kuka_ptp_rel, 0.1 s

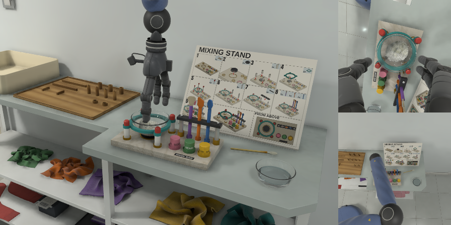R joints 110 53 -121 104 -73 8 107, 736 -403 126, -2 1 -100, 84 54 -1, 120, tips 0 -71 177, 15 71 178, -15 71 178. Torso joints 742. Base. Camera 134 -1137 518, 62 68 -40, 75 -66 3

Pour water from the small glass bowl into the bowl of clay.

PTP_REL {A1 0.86, A2 0.35, A3 -0.73, A4 -1.17, A5 -0.55, A6 1.31, A7 -8.53}
GRIP(118.4)
SET_thumb({thumb_x 0.0, thumb_y -2.6, thumb_z -0.9})
SET_index({index_x 0.0, index_y 2.2, index_z -1.9})
SET_middle({middle_x 0.0, middle_y 1.2, middle_z -1.0})
SET_torso({t1 1.1})
